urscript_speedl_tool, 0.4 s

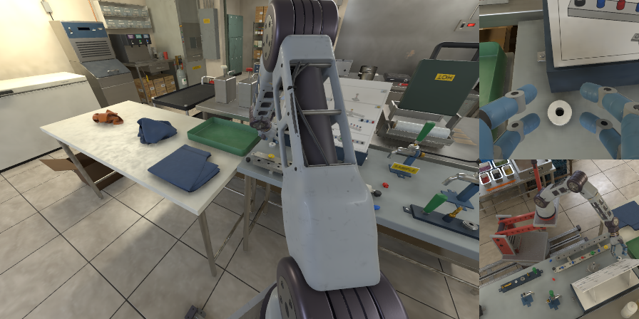R 175 449 799, 40 70 59, 83 1 -56, 46, tips 18 -31 146, 18 31 147, -18 31 146, -18 -30 146. Base. Head -31 37. Camera 1389, 0 60 80, 100 0 0

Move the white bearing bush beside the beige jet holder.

speedl(in_tool([-0.023, 0.000, 0.067, 0.00, 0.00, 0.00]), a=5)
rq_move(162)
set_thumb([0.000, 0.000, 0.000])
set_index([0.000, 0.000, 0.000])
set_middle([0.000, 0.000, 0.000])
set_ring([0.000, 0.000, 0.000])
set_base([0.000, 0.000, 0.000])
set_head([0.00, 0.00])
